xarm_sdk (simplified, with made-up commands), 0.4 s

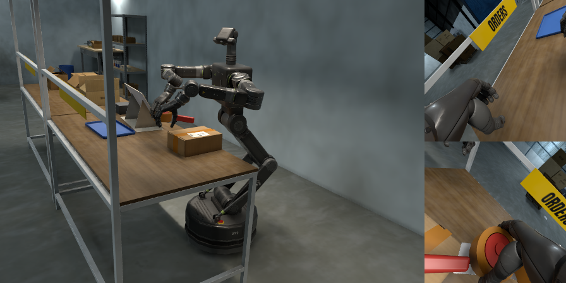R 451 90 974, 0 0 -100, 89 45 0, 96, tips 15 -15 121, 22 103 124, 4 102 127, -13 102 122, -28 104 103. L 503 434 1021, 8 -3 -100, -94 34 -8, 39, tips 15 -20 124, 21 -75 125, 4 -74 125, -12 -75 122, -27 -77 109. Base. Camera 833 2009 1491, -32 -89 -32, -94 33 5
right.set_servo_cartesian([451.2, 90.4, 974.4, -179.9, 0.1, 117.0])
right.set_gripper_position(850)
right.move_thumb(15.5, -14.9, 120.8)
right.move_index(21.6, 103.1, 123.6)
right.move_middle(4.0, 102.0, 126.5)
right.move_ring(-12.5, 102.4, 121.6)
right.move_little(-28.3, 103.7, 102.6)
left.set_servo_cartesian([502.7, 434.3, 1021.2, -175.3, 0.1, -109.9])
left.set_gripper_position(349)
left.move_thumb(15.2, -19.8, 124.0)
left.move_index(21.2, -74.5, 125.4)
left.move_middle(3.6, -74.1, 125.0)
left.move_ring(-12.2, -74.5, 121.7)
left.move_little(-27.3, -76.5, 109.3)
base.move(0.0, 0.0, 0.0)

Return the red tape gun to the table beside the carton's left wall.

right.set_servo_cartesian([510.1, 83.9, 936.3, -180.1, 0.1, 99.9])
right.set_gripper_position(778)
right.move_thumb(12.5, -4.8, 122.9)
right.move_index(19.5, 89.4, 126.4)
right.move_middle(5.2, 85.9, 126.9)
right.move_ring(-12.6, 101.8, 121.2)
right.move_little(-28.3, 103.8, 102.9)
left.set_servo_cartesian([502.3, 434.4, 1021.5, -175.2, 0.0, -110.0])
left.move_thumb(15.1, -19.1, 124.2)
left.move_middle(3.6, -74.2, 125.0)
left.move_ring(-12.9, -75.2, 121.8)
left.move_little(-27.2, -76.6, 109.3)
base.move(-0.1, -0.3, 0.0)
